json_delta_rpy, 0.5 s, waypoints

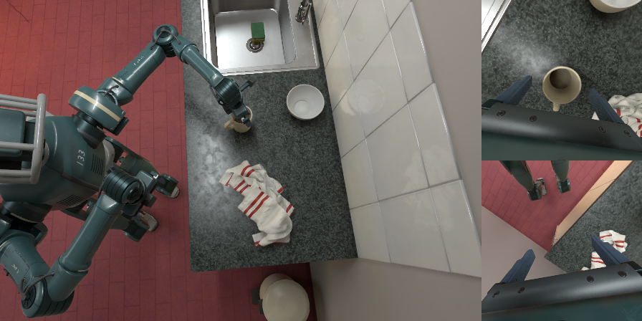R 346 66 286, 0 0 -100, 0 100 0, 110. L 396 503 123, 11 20 -97, 87 -50 0, 110. Camera 641 109 1153, -14 22 -97, 86 52 -1

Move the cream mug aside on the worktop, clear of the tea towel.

{"right": {"position": {"x": 0.1, "y": 0.0, "z": 0.0}}, "left": {"position": {"x": 2.6, "y": 4.7, "z": -65.8}}}
